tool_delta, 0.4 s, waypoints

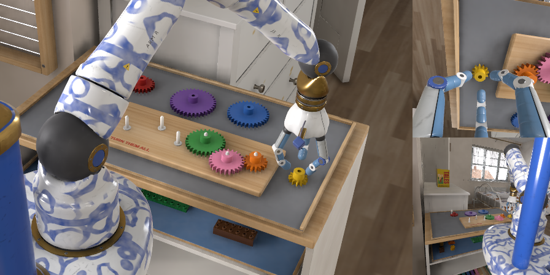R 241 904 1116, -1 100 0, -68 0 74, 39, tips 0 -28 146, 24 13 146, -24 14 146. Base. Camera 963, 3 61 80, 100 -5 0

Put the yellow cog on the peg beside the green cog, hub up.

R498498515500500500499t500500500i500500500m500500500 B500500500
